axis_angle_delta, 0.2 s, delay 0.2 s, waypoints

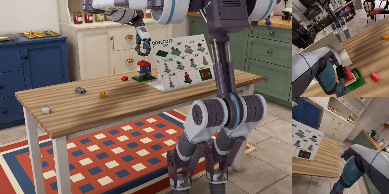R 405 -489 352, 0 0 -100, 100 0 0, 119, tips 21 -14 152, 30 130 154, 6 130 155. L 694 125 157, 0 3 -100, 93 37 1, 33, tips 24 -22 139, 24 -94 140, 9 -55 86. Base. Camera -1159 608 594, 90 -25 -35, -26 -97 0

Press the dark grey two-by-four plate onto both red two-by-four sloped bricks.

right position: 0.1 0.0 -0.1; rotation: -0.07 0.92 -0.38 0.1
left position: -1.1 -0.3 -2.6; rotation: -0.30 0.95 -0.11 0.8; gripper: 1.8; thumb: 0.0 -1.3 -0.3; index: 0.2 1.3 -0.4; middle: 0.0 0.0 -0.1
base: 0.0 0.0 0.0
